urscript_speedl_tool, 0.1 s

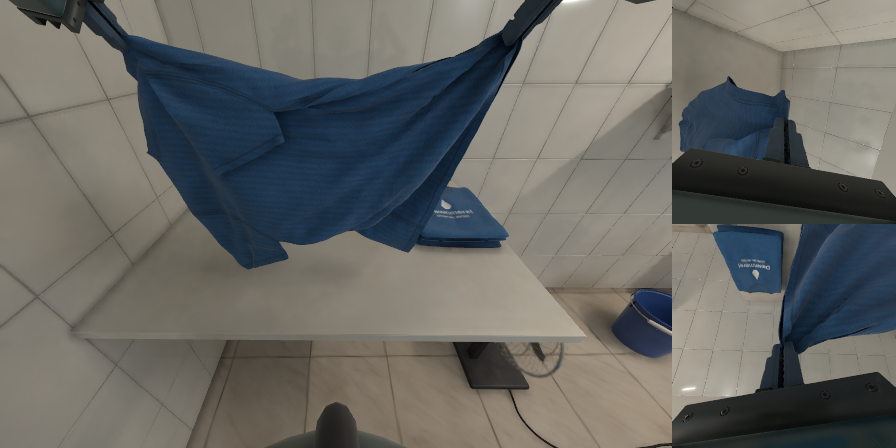R 250 -20 424, 0 66 75, -96 20 -17, 3. L -331 -15 459, -13 62 77, 15 -76 64, 4. Base. Head 0 36. Camera 1322, 0 59 81, 100 0 0

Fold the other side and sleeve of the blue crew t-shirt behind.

speedl(in_tool([-0.078, -0.021, -0.064, 0.00, 0.00, 0.00]), a=5) # right
rq_move(255) # right
speedl(in_tool([0.018, 0.089, -0.067, 0.00, 0.00, 0.00]), a=5) # left
rq_move(253) # left
set_base([0.000, 0.000, 0.00])
set_head([0.00, 0.00])
